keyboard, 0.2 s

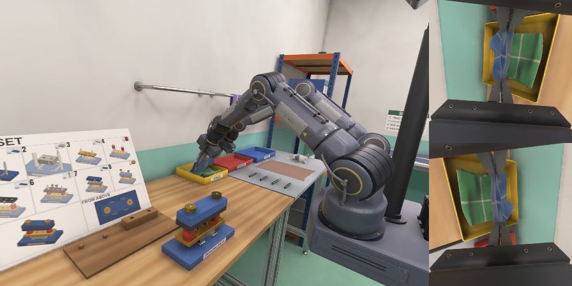R 28 303 1130, -48 84 26, -67 -54 51, 3. L -43 303 1039, -37 84 39, 68 53 -51, 3. Base. Camera 406, 2 20 98, 100 -9 0

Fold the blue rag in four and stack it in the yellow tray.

R> d12 f15 s9 k3 l4 x3 L> d12 f15 s9 k3 l5 x2
